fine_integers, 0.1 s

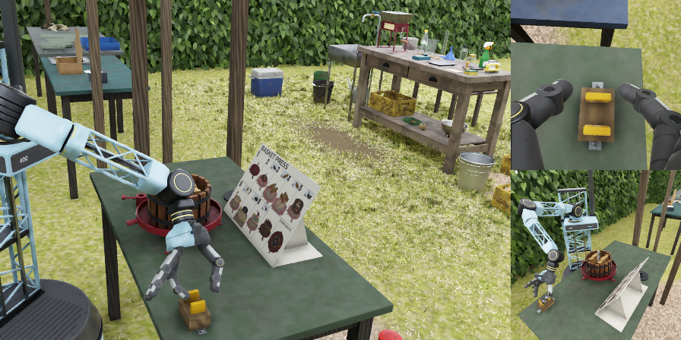R 892 -259 113, 48 -47 -74, -70 -71 -1, 56, tips 0 -41 176, 30 125 156, 0 38 178, -30 125 156. Base. Camera 1347 -1261 909, -28 88 -38, 94 33 6
89180,-25916,11283,24998,-10380,9751,5600,0,-4100,17571,3034,12520,15641,0,3830,17818,-3034,12511,15639,0,0,0

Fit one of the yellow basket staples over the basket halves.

88796,-26062,8460,24939,-10489,9731,5638,0,-4137,17589,3034,12512,15649,0,3811,17815,-3034,12504,15647,-13,0,-3
